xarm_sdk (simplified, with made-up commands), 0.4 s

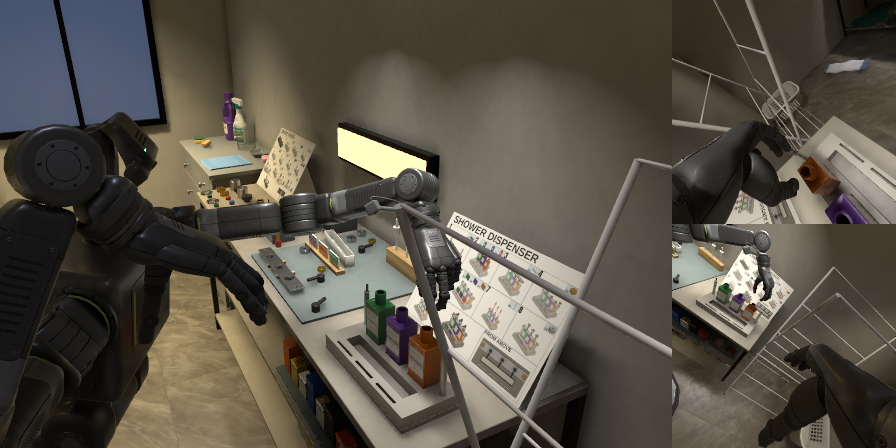R 322 -344 431, 0 0 -100, 89 45 0, 96, tips 15 -12 123, 21 106 124, 4 106 125, -13 107 122, -28 104 102. L 643 40 230, 1 0 -100, -26 97 0, 39, tips 15 -20 124, 24 -74 125, 6 -74 125, -10 -40 66, -22 -39 59. Base. Camera 488 -823 736, -2 93 -37, 100 2 -2
right.set_servo_cartesian([322.0, -344.0, 431.2, 179.8, 0.1, 116.6])
right.set_gripper_position(850)
right.move_thumb(15.0, -12.1, 123.1)
right.move_index(21.1, 105.7, 124.2)
right.move_middle(4.0, 106.3, 125.3)
right.move_ring(-12.5, 106.7, 121.6)
right.move_little(-28.1, 104.4, 102.2)
left.set_servo_cartesian([642.5, 39.9, 230.4, 180.0, 0.6, -164.9])
left.set_gripper_position(348)
left.move_thumb(14.5, -19.8, 124.1)
left.move_index(24.0, -74.1, 125.3)
left.move_middle(6.0, -74.2, 125.4)
left.move_ring(-9.8, -40.2, 66.3)
left.move_little(-21.6, -39.1, 59.2)
base.move(0.0, 0.0, 0.0)

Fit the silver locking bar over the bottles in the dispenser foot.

right.set_servo_cartesian([322.4, -343.9, 431.0, 179.9, 0.2, 116.6])
right.move_thumb(14.9, -12.0, 123.1)
left.set_servo_cartesian([642.5, 39.6, 234.1, 179.9, 0.5, -165.0])
left.move_thumb(14.6, -19.8, 124.1)
left.move_index(24.0, -74.2, 125.2)
left.move_middle(6.0, -74.4, 125.4)
left.move_ring(-9.8, -40.2, 66.1)
left.move_little(-21.3, -39.2, 58.7)
base.move(0.0, 0.1, 0.0)
